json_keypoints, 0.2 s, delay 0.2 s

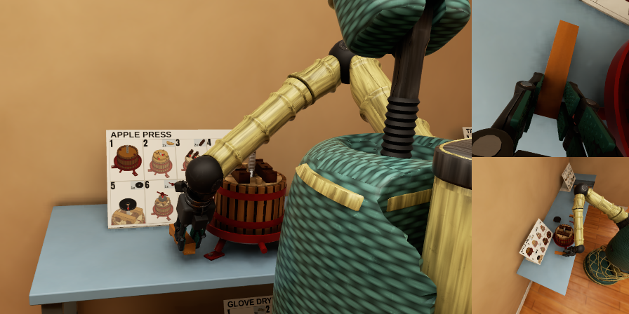R 629 23 63, 47 -9 -88, -17 -99 1, 29. Camera -387 574 591, 80 -54 -26, -55 -83 5
{"arm": {"points": [572.1, 33.1, 168.1, 632.8, 46.9, 62.6, 624.6, -1.6, 63.0]}}

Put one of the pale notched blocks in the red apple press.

{"arm": {"points": [577.5, 60.1, 242.3, 634.2, 46.6, 136.9, 626.3, 27.9, 137.0]}}
